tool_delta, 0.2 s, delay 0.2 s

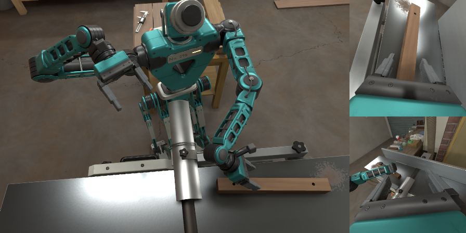R -122 526 401, 58 42 -70, -76 -4 -65, 94. L 269 840 272, 72 68 -15, -1 -20 -98, 68. Camera 1769, -1 84 54, 100 1 0

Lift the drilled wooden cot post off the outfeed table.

R500500500 L498502527
